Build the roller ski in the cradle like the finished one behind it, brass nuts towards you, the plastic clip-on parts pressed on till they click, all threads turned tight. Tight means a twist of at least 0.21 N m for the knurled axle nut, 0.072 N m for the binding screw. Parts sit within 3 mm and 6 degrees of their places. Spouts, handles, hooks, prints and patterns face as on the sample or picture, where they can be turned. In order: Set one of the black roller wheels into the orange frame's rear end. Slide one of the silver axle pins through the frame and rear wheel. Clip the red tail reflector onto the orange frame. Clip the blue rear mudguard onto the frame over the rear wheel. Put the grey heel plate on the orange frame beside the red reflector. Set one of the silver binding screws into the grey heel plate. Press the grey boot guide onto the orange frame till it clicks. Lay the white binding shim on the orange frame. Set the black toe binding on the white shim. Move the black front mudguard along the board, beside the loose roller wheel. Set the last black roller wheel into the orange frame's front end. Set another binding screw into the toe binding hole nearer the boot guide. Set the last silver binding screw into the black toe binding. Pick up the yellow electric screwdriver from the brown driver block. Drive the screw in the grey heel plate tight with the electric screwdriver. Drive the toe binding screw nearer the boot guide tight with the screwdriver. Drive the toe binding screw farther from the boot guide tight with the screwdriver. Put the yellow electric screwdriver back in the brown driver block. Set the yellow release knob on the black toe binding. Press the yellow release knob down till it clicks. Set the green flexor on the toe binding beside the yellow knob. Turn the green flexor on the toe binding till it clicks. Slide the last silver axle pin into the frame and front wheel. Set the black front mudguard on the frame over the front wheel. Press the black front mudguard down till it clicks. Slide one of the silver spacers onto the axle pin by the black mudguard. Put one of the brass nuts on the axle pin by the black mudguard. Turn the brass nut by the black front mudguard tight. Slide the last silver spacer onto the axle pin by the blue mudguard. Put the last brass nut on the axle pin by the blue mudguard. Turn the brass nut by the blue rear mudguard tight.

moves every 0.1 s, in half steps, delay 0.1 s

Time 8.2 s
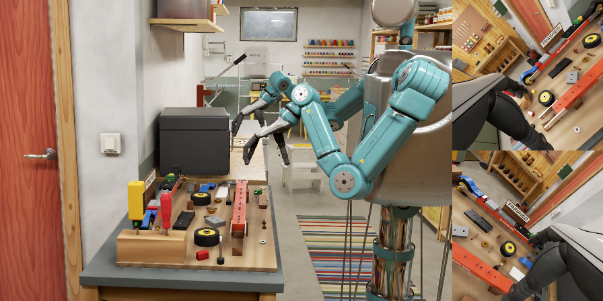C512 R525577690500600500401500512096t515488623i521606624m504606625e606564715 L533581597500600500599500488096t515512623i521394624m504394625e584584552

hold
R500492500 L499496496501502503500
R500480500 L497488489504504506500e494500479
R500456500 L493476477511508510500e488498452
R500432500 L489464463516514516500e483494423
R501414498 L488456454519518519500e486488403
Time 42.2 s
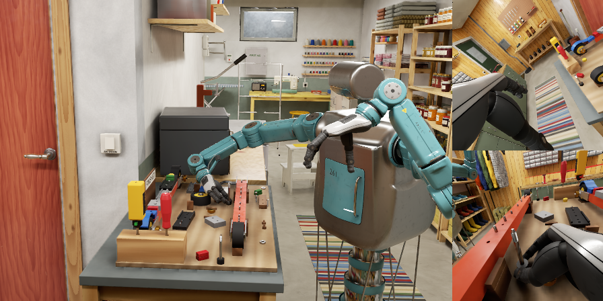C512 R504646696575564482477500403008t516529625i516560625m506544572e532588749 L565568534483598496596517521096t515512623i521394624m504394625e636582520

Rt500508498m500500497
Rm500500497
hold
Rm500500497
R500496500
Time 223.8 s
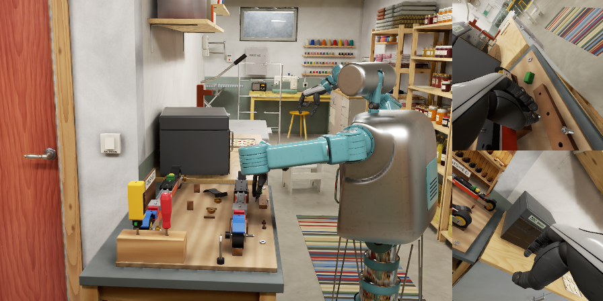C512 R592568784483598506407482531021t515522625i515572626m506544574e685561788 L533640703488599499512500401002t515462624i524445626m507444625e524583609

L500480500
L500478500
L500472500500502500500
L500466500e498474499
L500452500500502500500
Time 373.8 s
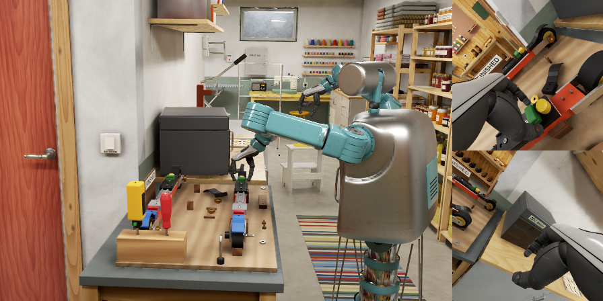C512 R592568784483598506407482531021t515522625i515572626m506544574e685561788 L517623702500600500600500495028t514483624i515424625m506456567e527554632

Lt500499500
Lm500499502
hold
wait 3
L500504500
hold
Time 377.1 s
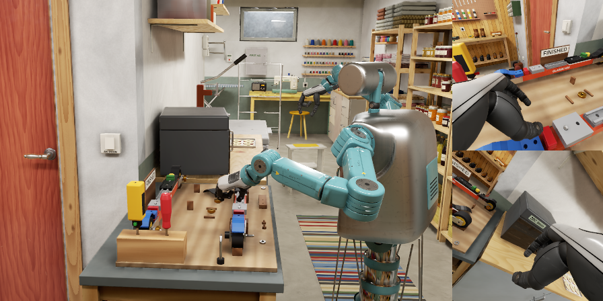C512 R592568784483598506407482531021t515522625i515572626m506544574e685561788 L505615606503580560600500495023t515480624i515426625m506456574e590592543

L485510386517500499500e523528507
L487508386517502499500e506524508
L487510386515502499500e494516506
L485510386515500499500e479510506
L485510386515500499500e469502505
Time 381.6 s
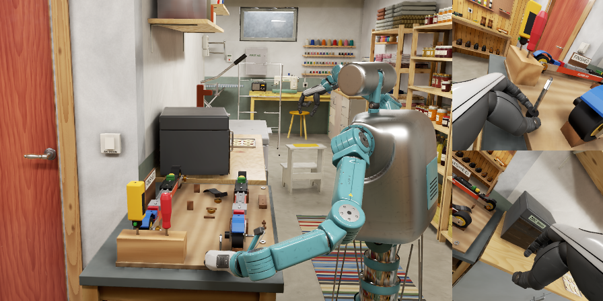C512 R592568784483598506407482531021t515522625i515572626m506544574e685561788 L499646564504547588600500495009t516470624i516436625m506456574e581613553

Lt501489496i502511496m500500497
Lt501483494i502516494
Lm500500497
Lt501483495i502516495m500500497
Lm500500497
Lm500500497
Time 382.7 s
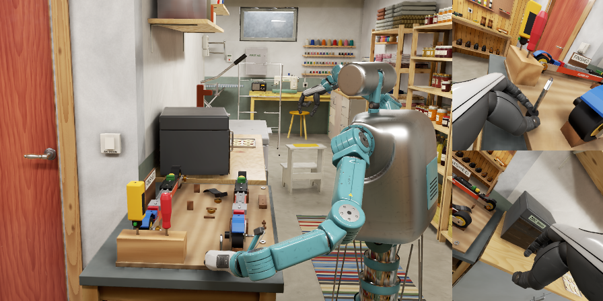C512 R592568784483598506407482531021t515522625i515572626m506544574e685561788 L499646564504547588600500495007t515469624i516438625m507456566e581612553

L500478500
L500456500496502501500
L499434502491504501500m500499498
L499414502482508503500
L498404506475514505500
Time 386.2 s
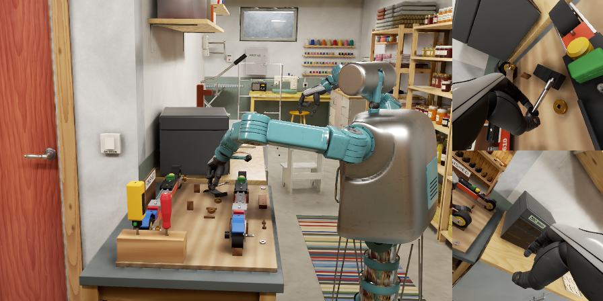C512 R592568784483598506407482531021t515522625i515572626m506544574e685561788 L488631700476596486541497409007t515468624i516438625m507455562e524561616

L496508583500530513500e506510571
L496508583500530513500
L496508583500528513500t503483494
L496508583502528513500
L497508581502528513500
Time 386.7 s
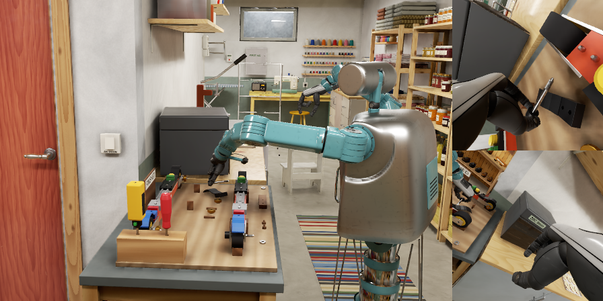C512 R592568784483598506407482531021t515522625i515572626m506544574e685561788 L487633723462592493516499401007t516468624i516438625m507455562e526565634

L498508577500528513500
L504506564501524511500
L512504548501518509500
L515502526500510506500
L514502509
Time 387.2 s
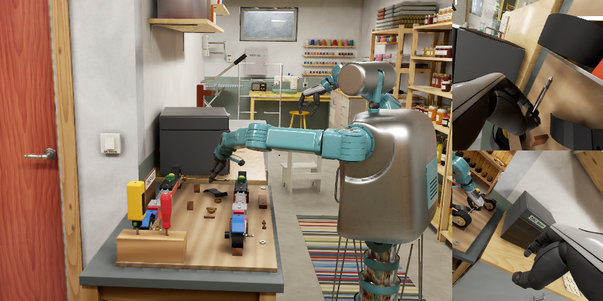C512 R592568784483598506407482531021t515522625i515572626m506544574e685561788 L488635740454589502495500400007t516468624i516438625m507455562e531573649

hold
L503500499
hold
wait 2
L500498500
L502498501501502498500
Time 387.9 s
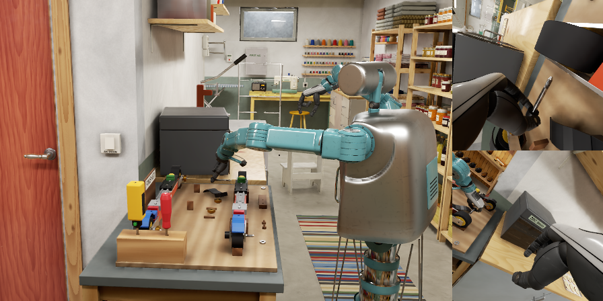C512 R592568784483598506407482531021t515522625i515572626m506544574e685561788 L489635740453588502495500400007t516468624i516438625m507455562e531573650

L504498499501504496500
L507498498499506496500
L511498499
L515500499499504497500e499490497
L517500499501502498500
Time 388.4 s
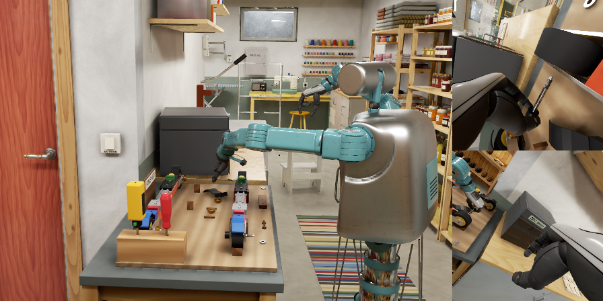C512 R592568784483598506407482531021t515522625i515572626m506544574e685561788 L491635740455589504491500400007t516468624i516438625m507455562e531573649

L520500498
L517500499
L515498501
L511500499
L506500500t500483495
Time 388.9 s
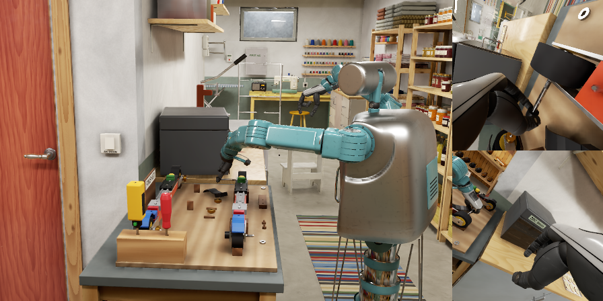C512 R592568784483598506407482531021t515522625i515572626m506544574e685561788 L495635740456590504491500400007t516468624i516438625m507455562e530570648

hold
hold
L504500499
L509500499499500502500
L515498499501500504500
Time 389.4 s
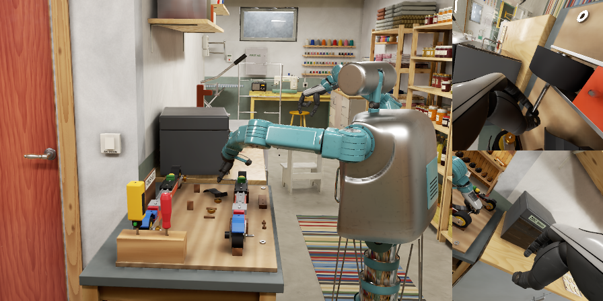C512 R592568784483598506407482531021t515522625i515572626m506544574e685561788 L496635740456590504491500400007t516468624i516438625m507455562e530570647

L520498498501500504500
L517498499
L512502502499500502500
hold
L503502499
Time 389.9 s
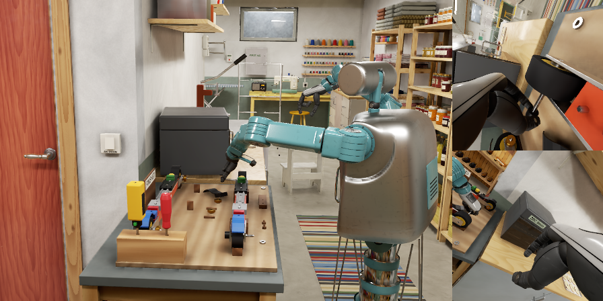C512 R592568784483598506407482531021t515522625i515572626m506544574e685561788 L500635740453588504491500400007t516468624i516438625m507455562e530568647

L502500494
L502498492
L502496494
L503494499
L503494503
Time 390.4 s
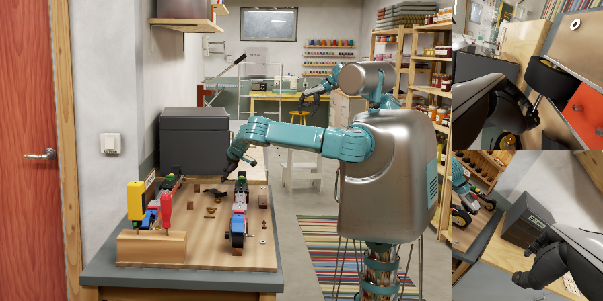C512 R592568784483598506407482531021t515522625i515572626m506544574e685561788 L500634739453588504491500400007t516468624i516437625m507455562e530567646

L503496505
L503498505
L503502505
L503504503
L502506501
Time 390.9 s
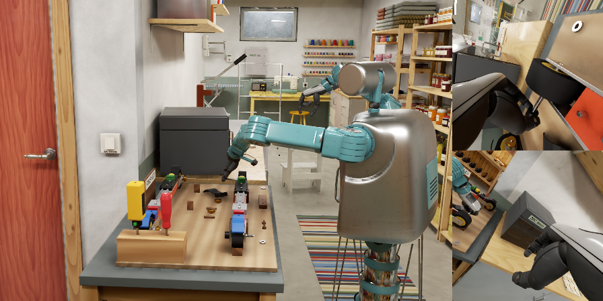C512 R592568784483598506407482531021t515522625i515572626m506544574e685561788 L501634740453588504491500400007t515468624i516437625m507455562e530567647

L501506496
L502504494
L502500494
L502496494e499488496
L503496497
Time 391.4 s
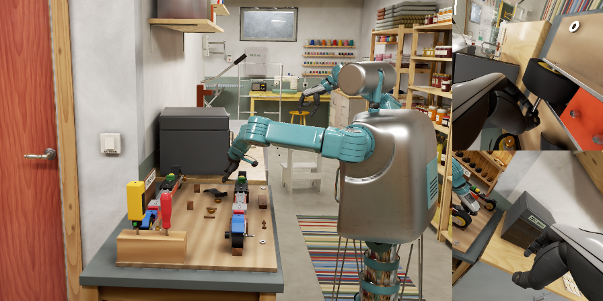C512 R592568784483598506407482531021t515522625i515572626m506544574e685561788 L502635739453588504491500400007t516468624i516437625m507455562e530568646

L504496501
hold
L501500503
hold
hold
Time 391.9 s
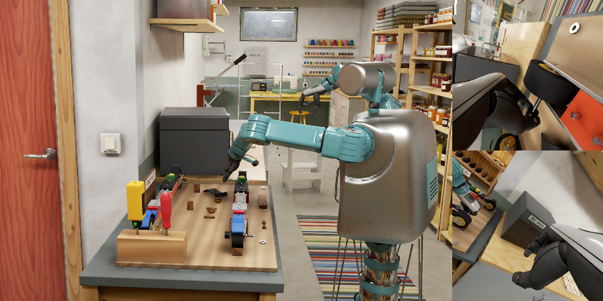C512 R592568784483598506407482531021t515522625i515572626m506544574e685561788 L502634739453588504491500400007t516468624i516437625m507455562e530566646

hold
L504500499
L508500501
L515500499499500497500
L521500499499500496500
L519500500499500496500
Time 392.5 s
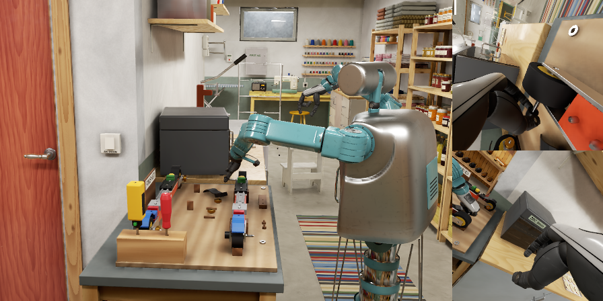C512 R592568784483598506407482531021t515522625i515572626m506544574e685561788 L504634739454589504491500400007t516468624i516437625m507455562e530566646

L513500500
L506502500501500498500
hold
L500500500
hold
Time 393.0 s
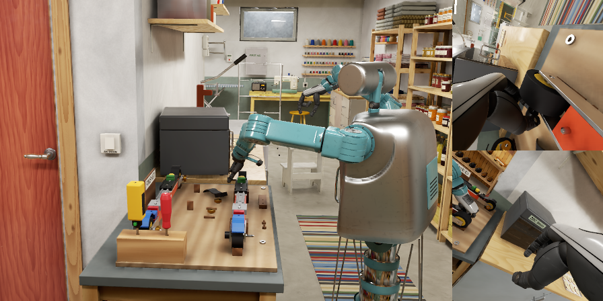C512 R592568784483598506407482531021t515522625i515572626m506544574e685561788 L507635739456590504491500400007t516468624i516437625m507455562e530566646

hold
Lt500492498i501509498
Lt501500500i500501500
Lt500501500i500499500
Lt500502500i500499500
Lt500502500i500498500
Lt500502500i500497500
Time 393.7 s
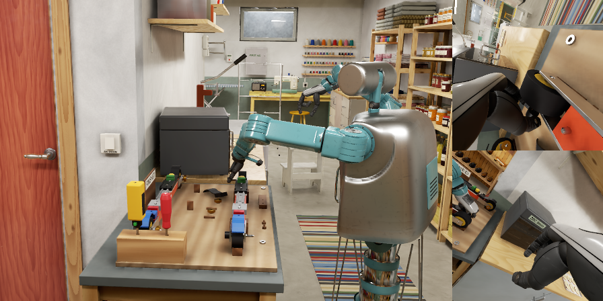C512 R592568784483598506407482531021t515522625i515572626m506544574e685561788 L507635739456590504491500400010t516470624i516435625m507455562e530566646

Lt500507500i500494500m500501504
Li500495500m500502507
Lm500501509
Lm500501507
Lm499500505
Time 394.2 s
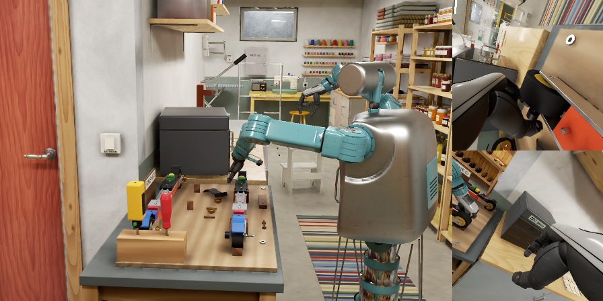C512 R592568784483598506407482531021t515522625i515572626m506544574e685561788 L507635739456590504491500400019t516477624i515429625m507457570e530566646

Lt499500500
L498496499
L496486499m500499501
L494472500
L491460501
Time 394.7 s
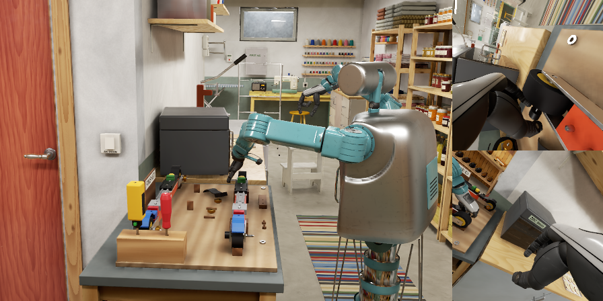C512 R592568784483598506407482531021t515522625i515572626m506544574e685561788 L506633739456590504491500400020t515477624i516429626m506457573e530565646

L489458501
L492468499
L496480499
hold
L500498500
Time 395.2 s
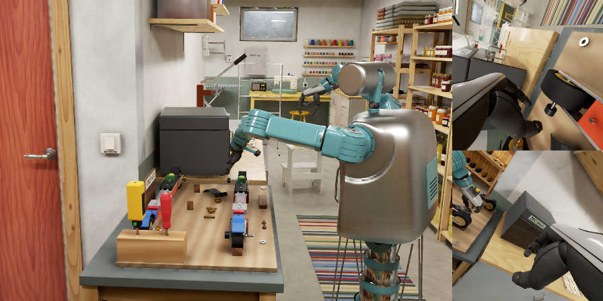C512 R592568784483598506407482531021t515522625i515572626m506544574e685561788 L504625739456590504491500400020t515477624i516429626m506456574e530562645

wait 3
Lt500504501i500495501m500500505
Lt500514502i501484502m499497521
Lt500526501i503476501m498477543
Lt500530498i507472498m500446546
Lt500523497i506480497m501446531
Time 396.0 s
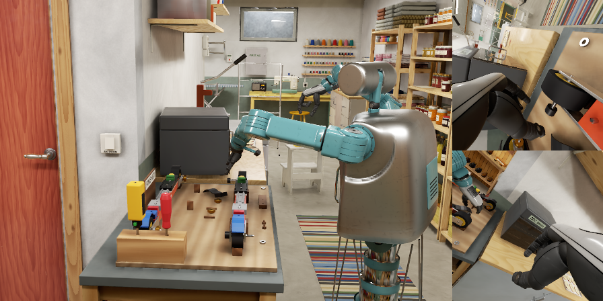C512 R592568784483598506407482531021t515522625i515572626m506544574e685561788 L504625739456590504491500400041t515490627i516414628m505454595e530561645

Li505489497m502457510
Lm501480500
hold
Li501497499
Lt500494502i501500500m500502500
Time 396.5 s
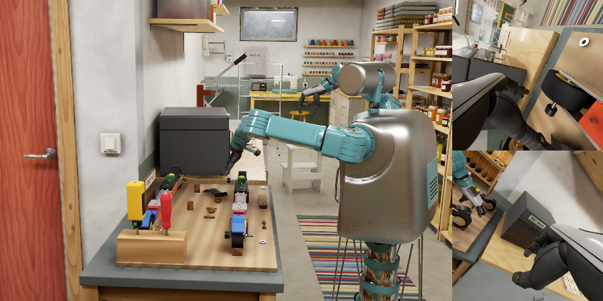C512 R592568784483598506407482531021t515522625i515572626m506544574e685561788 L504625739456590504491500400096t515512623i523398626m506395626e530561645

L499500497501496498500t500489502i501506500m500508500
L497502497503490499500t500484501i500510500m500511500e502492501
L496502492505480497500m500511500
L499502491508470496500t500491499i500508499m500511500
L496502488508466496500t500491500i500510500m500512500
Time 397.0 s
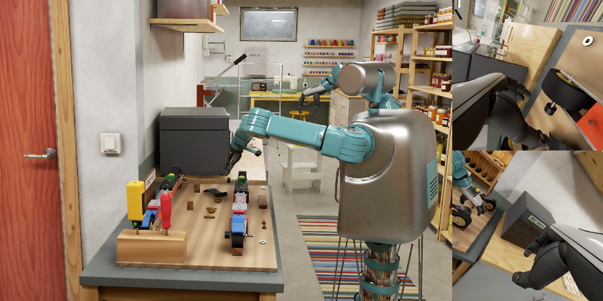C512 R592568784483598506407482531021t515522625i515572626m506544574e685561788 L504625738457590502499502400076t515497625i523407626m506404626e530560644

L496502488508464496500i500511500m500512500
L496502488508464494500t500494500i500501500m500500499
L496502488510462495500t501489499i500501500m500501499e501500503
L494504487510462495500t500501500m500501500e503498505
L496502488510464495500t500496500i500505500m500507500
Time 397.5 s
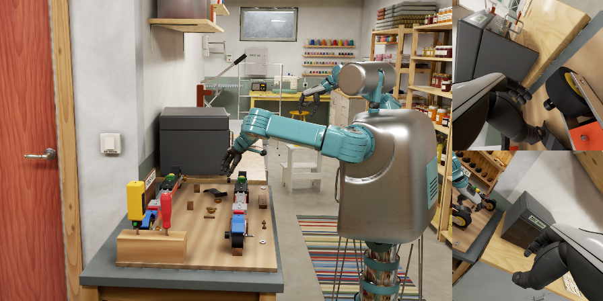C512 R592568784483598506407482531021t515522625i515572626m506544574e685561788 L503626735461592496531509405057t515487624i524415626m506414625e530560644

L496502488508464494500t500504501i500501500m500501501
L496504488508464494500t500499500i500501500m500501500
L496504488508464496500t500502500i500501500m501500500
L496504488508464496500m500501500
L496502488508462494500m500501500
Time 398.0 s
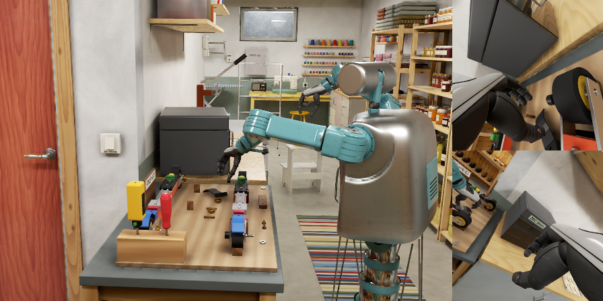C512 R592568784483598506407482531021t515522625i515572626m506544574e685561788 L502626731468594492561514422053t515486625i524418626m506418625e530562646

L494502487510462495500
L494502485509464497500
L496504486508464496500e508500515
L496504488508464494500
L494502487508464494500
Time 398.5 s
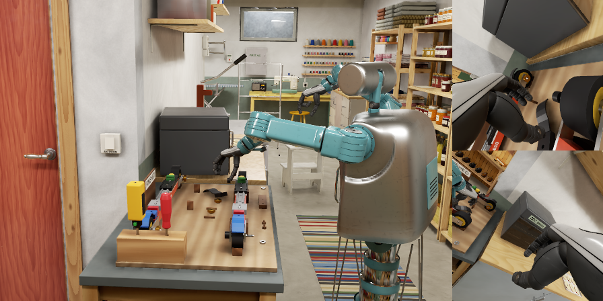C512 R592568784483598506407482531021t515522625i515572626m506544574e685561788 L501627728475596490584516448053t515487625i523419626m506419625e532563649

L494504485508464494500
L496504486508464496500
L496502486508464496500
L496502488508464494500
L494504487508464494500
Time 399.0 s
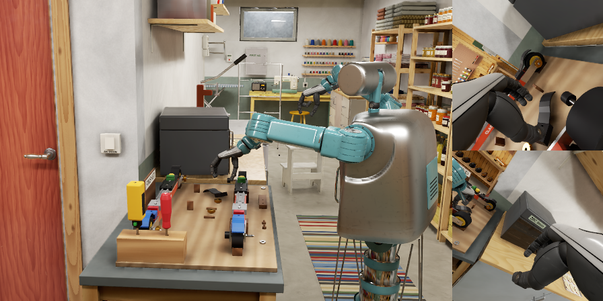C512 R592568784483598506407482531021t515522625i515572626m506544574e685561788 L500628724483598490597515480053t515487625i523419626m506419625e533566652

L494504485508462494500
L494502485508462496500e509502511
L494504485508464496500
L494502485509464497500
L494504485510464495500
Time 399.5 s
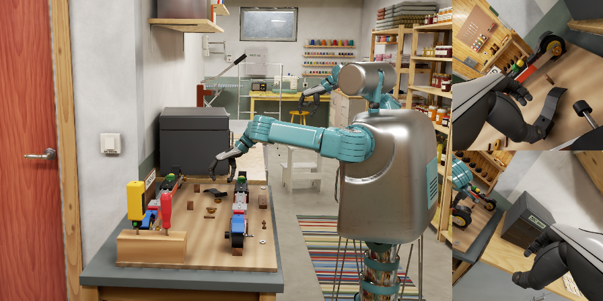C512 R592568784483598506407482531021t515522625i515572626m506544574e685561788 L499629721490599494598510514053t515487625i523419626m506419625e535568656

L496504486508464494500
L496504486508464494500
L496504486508464496500
L494504485508466496500
L496510488506472496500
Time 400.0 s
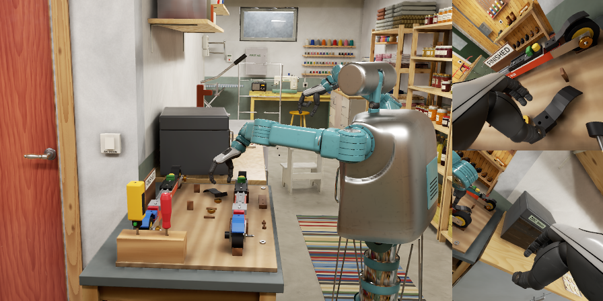C512 R592568784483598506407482531021t515522625i515572626m506544574e685561788 L498630717496600500589504546053t515487625i523419626m506419625e536571658

L498518493505480497500
L499520496503490499500
L499514497
L498508499
L500504500500500500500
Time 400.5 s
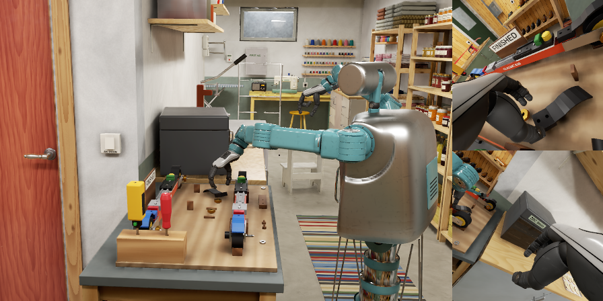C512 R592568784483598506407482531021t515522625i515572626m506544574e685561788 L497634715498600503580500560053t515487625i523419626m506419625e537574659

hold
hold
hold
L500504500
L499512502
L501522503
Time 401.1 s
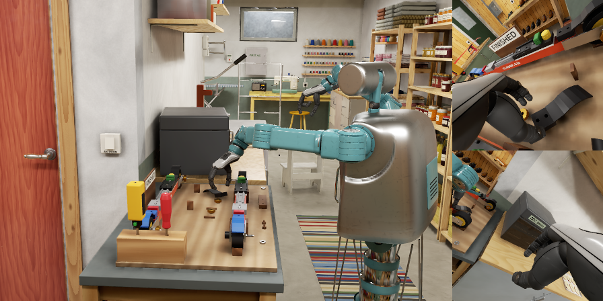C512 R592568784483598506407482531021t515522625i515572626m506544574e685561788 L497635715498600503580500560053t515487625i523419626m506419625e537574659

L502528501499498502500e506508506
L500528500
L500526500
L500522500
L500516500
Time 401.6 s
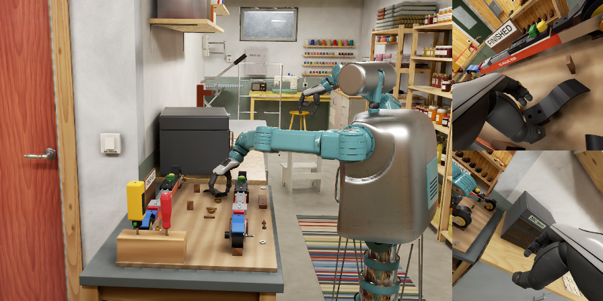C512 R592568784483598506407482531021t515522625i515572626m506544574e685561788 L497642715497600503580500560053t515487625i523419626m506419625e538577661

hold
hold
Lt500498500i500503500m500503500
Lt500495500i500505500m500505500
Li500505500m500505500
Lt500495500i500505500m500505500
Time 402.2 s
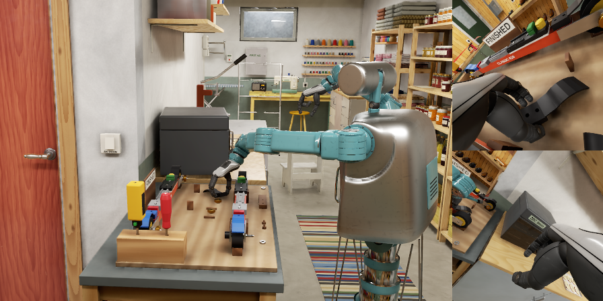C512 R592568784483598506407482531021t515522625i515572626m506544574e685561788 L497643716497600503580500560047t515484625i523423626m506422625e539578661

Lt500496500i500506500m500505500
Lt500496500i500506500m500505500
Lt500496500i500506500m500505500
Lt500496500i500506500m500505500
Lt500499500i500501500m500505500
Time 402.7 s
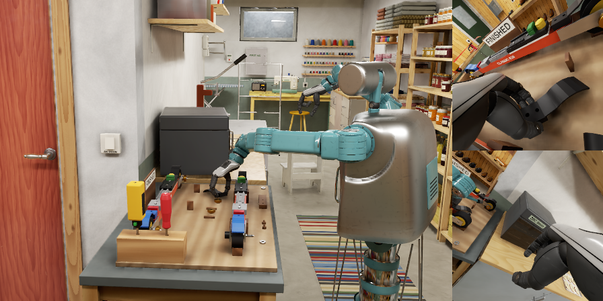C512 R592568784483598506407482531021t515522625i515572626m506544574e685561788 L497643715497600503580500560035t515479625i524430626m506429625e539578661

Li500502500m500501500
Lt501484497i499508498m500506498
Lt503469491i498515496m500512495
Lt504460484i498520493m499518492
Lt504462485
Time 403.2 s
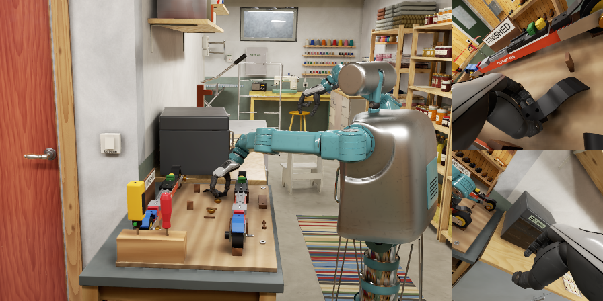C512 R592568784483598506407482531021t515522625i515572626m506544574e685561788 L497643715497600503580500560030t515477625i523432626m507431625e539578661

Lt504462484i498522492m499519492
Lt504462485
hold
hold
L500492500
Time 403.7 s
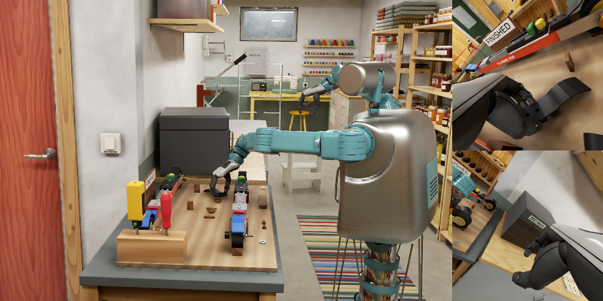C512 R592568784483598506407482531021t515522625i515572626m506544574e685561788 L497643715497600503580500560030t515477625i525433625m507432625e539578661

L500480500
L500462500502504501500
L500446500504508501500
L501434498508516502500
L505430497512524502500
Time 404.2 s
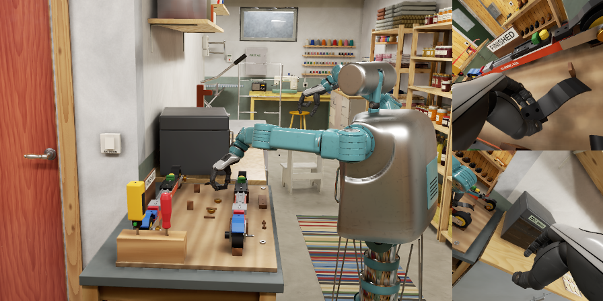C512 R592568784483598506407482531021t515522625i515572626m506544574e685561788 L497634716497600505582500557030t515477625i525433625m507431625e537574658

L521440501516528503500e469454439
L537456502517530506500
L551474504517532506500t506461484i496521493
L557488506517534506500
L551496506516534503500
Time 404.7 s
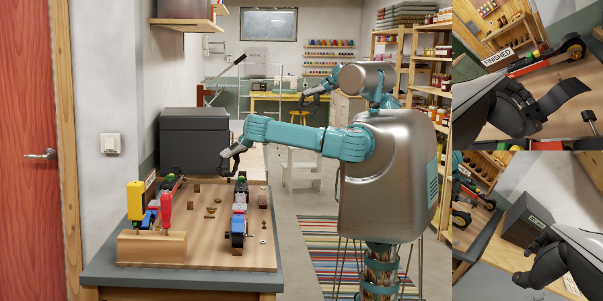C512 R592568784483598506407482531021t515522625i515572626m506544574e685561788 L506622717495598520595498532030t515477625i525433626m507432625e529565644

L543498504516532503500
L537498504516532503500
L535500503515530505500
L527508502513524504500e492504468
L518514502510518503500
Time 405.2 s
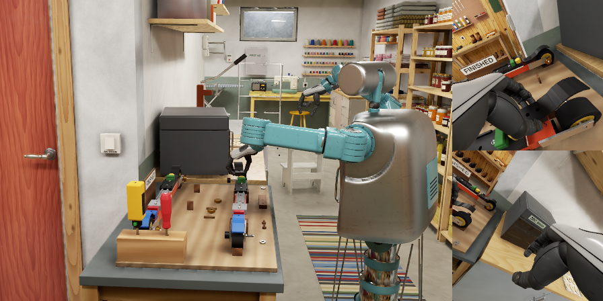C512 R592568784483598506407482531021t515522625i515572626m506544574e685561788 L517621718499594535600500504030t516476624i525432626m507432625e526565633

L510514501
L504514499503504499500
L502510501
L500504500
hold
